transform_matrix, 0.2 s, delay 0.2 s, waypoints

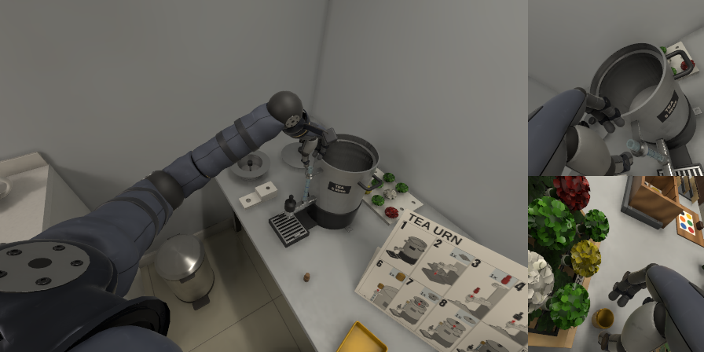R 388 -531 66, 20 4 -98, -69 -70 -17, 41, tips 15 19 124, 23 75 126, 6 74 126, -10 40 66, -22 39 60. L 620 173 322, 4 -2 -100, -96 27 -4, 33, tips 15 -23 125, 24 -71 126, 6 -71 125, -10 -40 66, -22 -39 59. Base. Camera 121 40 762, 61 35 -71, 50 -87 0
right matrix: 0.691 -0.693 0.205 0.388 -0.713 -0.700 0.040 -0.531 0.116 -0.174 -0.978 0.066; gripper: 0.041; thumb: 0.015 0.019 0.124; index: 0.023 0.075 0.126; middle: 0.006 0.074 0.126; ring: -0.010 0.040 0.066; little: -0.022 0.039 0.060
left matrix: -0.267 -0.963 0.036 0.620 -0.964 0.266 -0.024 0.173 0.014 -0.041 -0.999 0.322; gripper: 0.033; thumb: 0.015 -0.023 0.125; index: 0.024 -0.071 0.126; middle: 0.006 -0.071 0.125; ring: -0.010 -0.040 0.066; little: -0.022 -0.039 0.059
base: 0.000 0.000 0.000

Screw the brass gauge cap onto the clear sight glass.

right matrix: 0.693 -0.692 0.203 0.388 -0.711 -0.702 0.039 -0.531 0.115 -0.172 -0.978 0.053; little: -0.021 0.039 0.060
left matrix: -0.267 -0.963 0.025 0.620 -0.964 0.267 -0.018 0.173 0.010 -0.029 -1.000 0.323; gripper: 0.034; thumb: 0.014 -0.022 0.124; index: 0.024 -0.072 0.126; little: -0.021 -0.039 0.058
